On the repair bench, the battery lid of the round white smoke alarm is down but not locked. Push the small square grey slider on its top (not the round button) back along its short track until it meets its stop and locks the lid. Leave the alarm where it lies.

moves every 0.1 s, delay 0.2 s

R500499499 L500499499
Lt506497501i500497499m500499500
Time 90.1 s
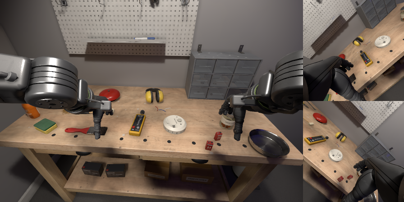C533 R555566315500600500507500600081t513490603i518589604m503590605r489590602l476588586e606504239 L465570319500600500493500400081t513510603i518411604m503411605r489410602l476412586e399507260

Lt531478501i501492497m500492499r500497499
Lt548452489i503480488m500478494r499490496l498496498
Lt542431472i504474481m500472489r497477488l495492494
Lt509426461i504477481m500476486r496474483l492487488
Lt488448470i502486487m500483487l492488488
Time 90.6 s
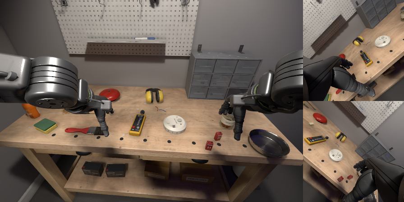C533 R555566315500600500507500600081t513490603i518589604m503590605r489590602l476588586e606504239 L465570319500600500493500400070t554479600i519398598m503395602r489403600l475411585e399507260

Li501496496m500492493r499493493l495494494
Lt489492497i499500500m500498499
Lt495505505i494520515m500518511r500509508l499501501
Lt493517509i492548522m500563513r502544517l502520510
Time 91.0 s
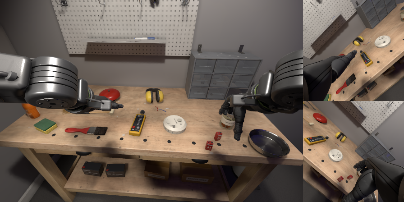C533 R555566315500600500507500600081t513490603i518589604m503590605r489590602l476588586e606504239 L465570319500600500493500400025t552416564i522383586m503374588r486381585l468400576e399507260

Lt486529509i494565516m501583483r505576498l509553506
Lt476536500i498551504m502563464r506571465l513562480
Lt477530495m502527464r503539458l509542464
Li500507499m501506483l507514472
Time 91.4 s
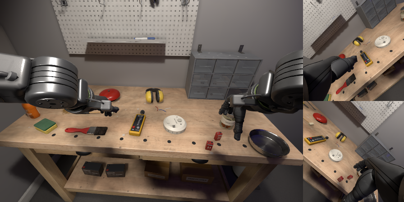C533 R555566315500600500507500600081t513490603i518589604m503590605r489590602l476588586e606504239 L465570319500600500493500400000t542431574i514429608m504437600r489428601l472425588e399507260

Lt492509497i500503499m500501493
Lt496502498i500503499r500500495l501500495
Rt506503501i500503499m500501500 Lt497502498m500500499
Rt531522501i501508497m500508499r500503499
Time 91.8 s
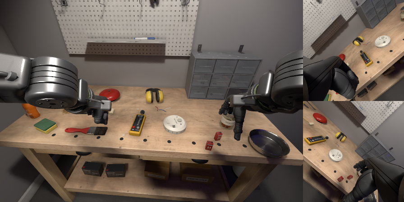C533 R555566315500600500507500600081t513490603i518589604m503590605r489590602l476588586e606504239 L465570319500600500493500400000t520461569i514457605m505463563r492467559l481468554e399507260

Rt548548489i503520488m500521494r499511496l498504498
Rt542569472i504526481m500528489r497523487l495508494
Rt509574461i504523481m500525486r496526483l492513488
Rt488552470i502514487m500518487l492512488
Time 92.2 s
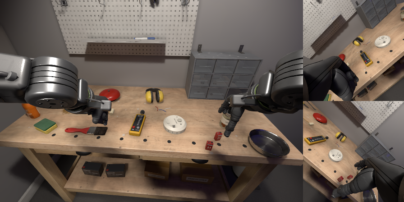C533 R555566315500600500507500600076t544510604i519597601m503599604r489594601l476589585e606504239 L465570319500600500493500400000t517463568i514459605m505463563r492466555l481468550e399507260

Ri501504496m501508493l495506494
Rt489508497i499500500m500501499r500503497l498502497
Rt495495505i494480515m500478513r500492507l499499501
Rt493483509i492452522m500435512r502458518l502481510
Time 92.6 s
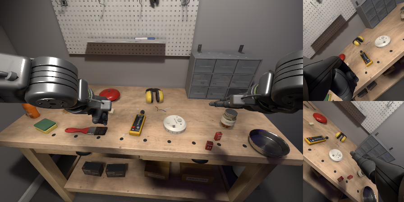C533 R555566315500600500507500600026t552584564i522617586m504627588r485620584l468599576e606504239 L465570319500600500493500400000t517463568i514459605m505463563r492466555l482468550e399507260

Rt486471509i494435516m501420485r505424500l509448505
Rt476464500i498449504m502438463r506428466l513438480
Rt477470495r503459455l509458463
Ri500491498m501494485l507485472
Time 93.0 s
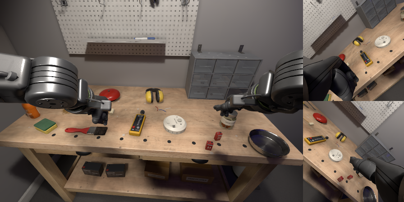C533 R555566315500600500507500600000t539564574i513560608m504550591r490557596l474560587e606504239 L465570319500600500493500400000t517463568i514459605m505463563r492466555l482468550e399507260

Rt492493496i500497499m500498494
Rt496497497m500500495l501500496
Le503496498
Rt498498499 Le508490494
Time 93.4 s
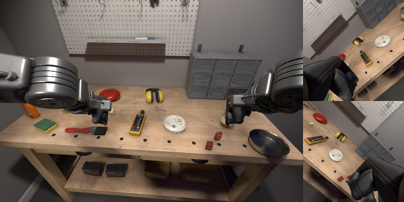C533 R555566315500600500507500600000t520539569i514542605m505536565r491534556l481532553e606504239 L465570319500600500493500400000t517463568i514459605m505463563r492466555l482468550e399507260

R500500498l500500499 L499500498e511485490
R504503496503497501500 L493502496503505499500e493500488
R508507494507493501500 L485504492506512497500e470522484
R514512490509490502500 L472508488509517496500e447548476
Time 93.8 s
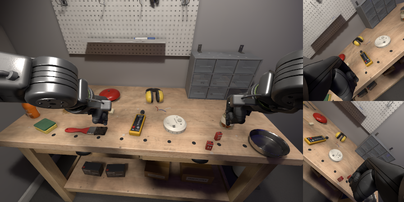C533 R555566315500600500507500600000t518537568i514541605m505537562r491534556l482532551e606504238 L465570319500600500493500400000t517463568i514459605m505463563r492466555l482468550e401504258

R517516488510489502500 L462512484510520496500e436573467
R520519486511489502500 L460515485510520496500e438595466
R522522487511489501500 L464516488510520496500e449622473
R522524489511489501500 L473517496510520496500e470642488
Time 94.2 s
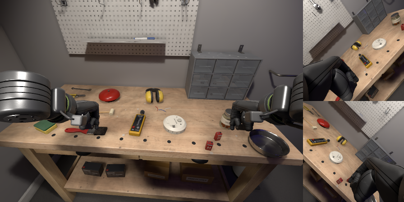C533 R560570312497600509497491600000t517537568i514541605m505537562r491534556l481532550e615513233 L457573316505600508476509403000t517463568i514459605m505463563r492466555l482468550e386518250

R521525494510489502500e529584477 L483518503510521497500e493641500
R515526499510489502500e518566480 L493519512509521497500e507601505
R509525504510488501500e506529483 L504517519509520497500e509550506
R504525508510489501500e501509490 L514515526508517497500e505509513
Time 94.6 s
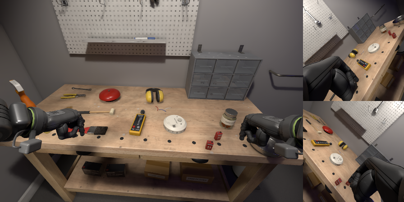C533 R567577310493597521485478596000t517537568i514541605m505537562r491534556l481532550e628539224 L447578315514597519455523414000t517463568i514459605m505463563r492466555l482468550e373563245

R501524512510489501500 L521513530507513497500e507505526
R497523518510490502500 L529512534505508498500e520525544
R493522523509490502500 L539511538e534542557
R489520526508492501500 L546510540
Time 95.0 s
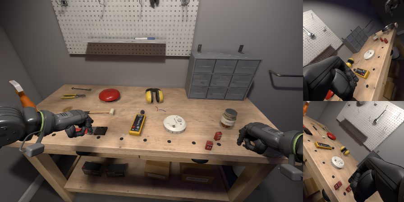C533 R569586313487594532472466590000t517537568i514541605m505537562r491534556l481532550e630547221 L451584323522595524438532428000t517463568i514459605m505463563r492466555l482468550e375575249

R485518528507493501500 L548510540
R481516530 L548511539
R476513531503498501500 L546512538
R473512533 L546514539
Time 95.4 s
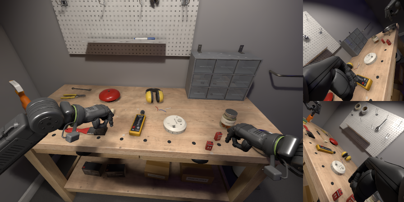C533 R565594322482590539464457582000t517537568i514541605m505537562r491534556l481532550e630564227 L465588337524594525436534431000t517463568i514459605m505463563r492466555l482468550e388589268

R471513534 L545516540
R471513534 L545517540
R472514534 L545518540
R472515534 L545520539
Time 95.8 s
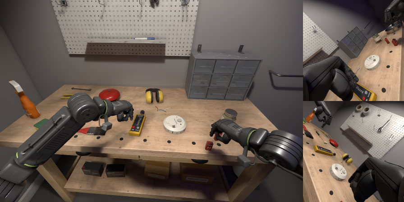C533 R557599333480589541462455581000t517537568i514541605m505537562r491534556l481532550e623585241 L481593350524594525436534431000t517463568i514459605m505463563r492466555l482468550e404596283

R472517534 L545522539
R472518533 L545523540
R473520533 L545524540
R475520531 L544526540
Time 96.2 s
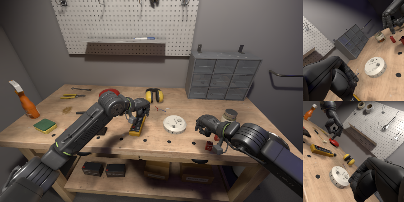C533 R547604346480589541462455581000t517537568i514541605m505537562r491534556l481532550e613596255 L497600364524594525436534431000t517463568i514459605m505463563r492466555l482468550e421597292

R477519529 L544527539
R480517525 L540526536
R483515522e481503519 L535523531
R487512517e486499516 L527519524
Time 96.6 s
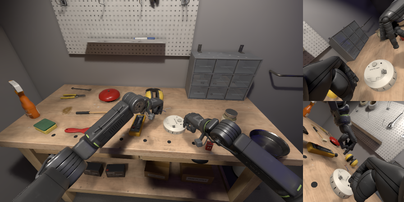C533 R538611357480589541462455581000t517537568i514541605m505537562r491534556l481532550e602602264 L513609378524594525436534432000t517463568i514459605m505463563r492466555l482468550e440595298

R489510513e490497513 L519515517
R492506508 L510509510500499500500
L503504505
hold
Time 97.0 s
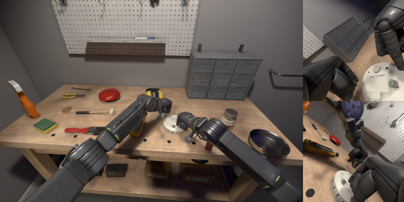C534 R533616364480589541462455581000t517537568i514541605m505537562r491534556l481532550e596602269 L525616388524594525436534432000t517463568i514459605m505463563r492466555l482468550e455589301

hold
R500500499 L499499498
L499500498
R499505499 L498506498
R498511500 L497513499
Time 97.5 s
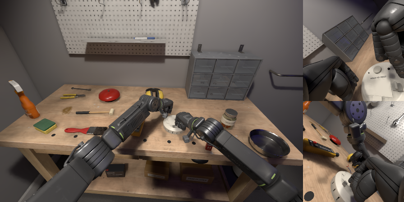C533 R532617365480589541463454581000t517537568i514541605m505537562r491534556l481532550e596602271 L526617389523594525436534431000t517463568i514459605m505463563r492466555l482468550e458588301

R498514500 L497517499
R498512500 L498516498
R499508500 L498513498
R499506501 L498510498
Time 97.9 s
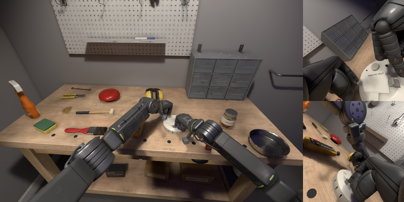C533 R532620365480589541463454581000t517537568i514541605m505537562r491534556l481532550e595603270 L525621390523594525436534431000t517463568i514459605m505463563r492466555l482468550e459589301

R499505502 L499508498
R498504502 L499508497i500501500
R498502504 L499509496
R498501506 L500510496
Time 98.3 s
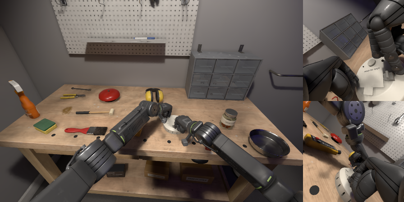C533 R532623366480589541463454581000t517537568i514541605m505537562r491534556l481532550e594604270 L525625390524594525436535431000t517463568i514460605m505463563r492466555l482468550e460590300

R498501508 L500511496
R498501509 L501511495
R499501510i500499500e498492510 L501511495
R499501511i500501500e498490511 L501512495
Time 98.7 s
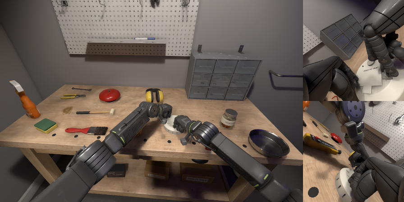C533 R531624369480589541463454581000t517537568i515539604m505537562r491534556l481532550e593604273 L525625390524593526436536431000t517463568i514457605m505463563r492466555l482468550e460591301

R499502511 L501512496i501505498
R498502511i499506503 L501512496i501507498
R498502511i498511505 L502512495i502509497
R499503511e496493508 Li502510497
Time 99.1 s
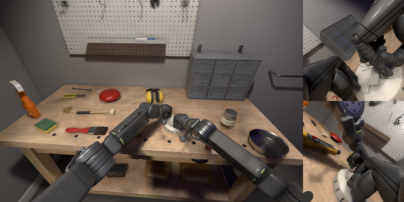C533 R531624372480589541463454581000t517537568i516530600m505537562r491534556l481532550e593601276 L526625389524593526437536432000t517463568i514454606m505463563r492466555l482468550e459592301

R499503510i498512505e498491509 L502512495i502509497
R499503510i497514506e498490509 Li502513496
R499503510i497518508 L502511496i503515495
R499503509i496522510 Li503516495
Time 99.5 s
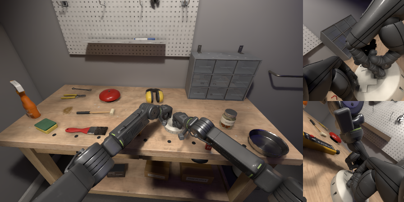C533 R530624375480589541463454581000t517537568i517526597m505537562r491534556l481532550e592598279 L526625389524593527437536431000t517463568i513452606m505463563r492466555l482468550e458593301

Li503517494
R500504506i495527512
Ri495525511 Li503519493
Ri495528512 Li504521492
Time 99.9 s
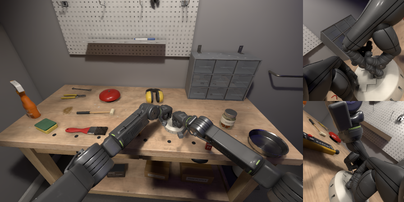C533 R530624376481589541463455581000t517536568i518524595m505537562r491534556l481532550e591597280 L526625388524593527437536431000t517463568i513451607m505463563r492466555l482468550e458593301

Ri495527512 Li504522492
Ri494531513 Li504523491
R501504500i494530512 L502511500i504524491
R502504494i494532512 L502511503
R504503486i494531512 L502511505i504524490
R505502479i494531511 L501510505
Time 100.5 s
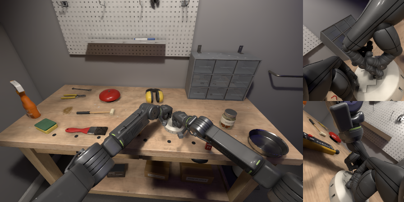C533 R530624376481589541463455581000t517536568i517526596m505537562r491534556l481532550e591597280 L526625389524593527437536431000t517463568i514454606m505463563r492466555l482468550e458593301

R506498476i495527508 L500508505i503519491e507490504
R506493477 L499506505i503518491e505489504
R505485479i498511502 L498502503i503517491e502491503
R505478481i501492499 L497498501i503513492
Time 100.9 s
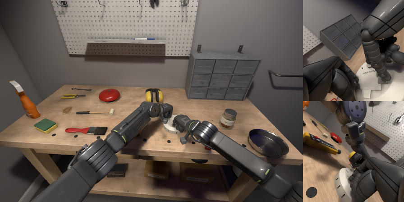C533 R531623368480589542463454581000t517537568i512553607m505537562r491534556l481532550e595599275 L527625391525593526436536432000t517463568i515463603m505463563r492466555l482468550e461590301

R505471483i502486498 L496490499i502510494
R505467484i502487498 L496479496i502507496
R505464484i501495499 L492465490i499495503
R505464485i501496499 L486456484i498490505
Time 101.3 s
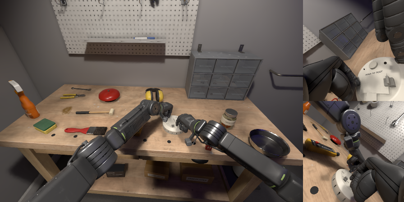C534 R533616361480589542463454581000t517537568i513547606m505537562r491534556l481532550e601597269 L526623390523594525436534431000t517464568i517472599m505463563r492466555l482468550e461587301

R504466488i501496499 L481452479i498491504
R502470490 L478453476i499494502
R502476492 L479460477
R501482494 L483469481
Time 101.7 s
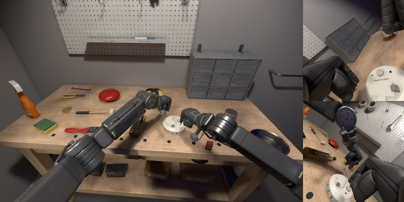C533 R535602356481589542463454581000t517537568i515541605m505537562r491534556l481532550e606591269 L521607385523594525436534431000t517463568i515461604m505463563r492466555l482468550e448588302

R501488496 L489481487
L494490493i500499501
hold
hold
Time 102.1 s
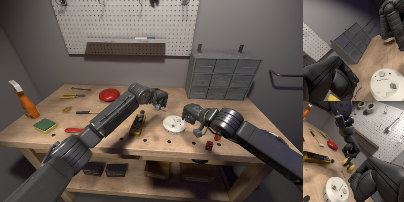C533 R536598355480589541463454581000t517537568i515541605m505537562r491534556l481532550e608588269 L517599380523594525436534431000t517463568i515462604m505463563r492466555l482468550e441587302

Li500498501
hold
hold
hold
R499499498 L499499498
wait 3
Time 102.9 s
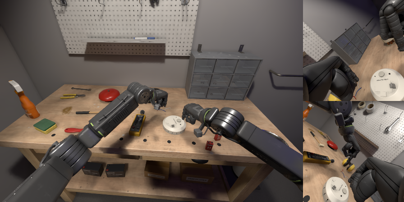C533 R536598355480589541463454581000t517537568i515541605m505537562r491534556l481532550e608588269 L516598380523594525436534431000t517463568i515459605m505463563r492466555l482468550e441587302

hold
hold
hold
hold
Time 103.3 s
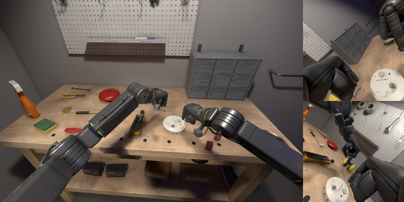C533 R536598355480589541463454581000t517537568i515541605m505537562r491534556l481532550e608588269 L516598379523594525436534431000t517463568i515459605m505463563r492466555l482468550e441587302

hold
hold
hold
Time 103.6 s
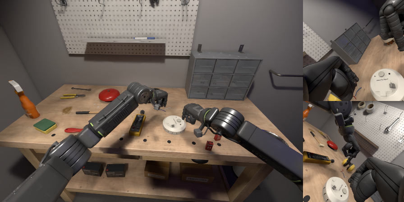C533 R536598355480589541463454581000t517537568i515541605m505537562r491534556l481532550e608588269 L516598379523594525436534431000t517463568i515459605m505463563r492466555l482468550e441587302

hold
hold
hold
hold
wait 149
done
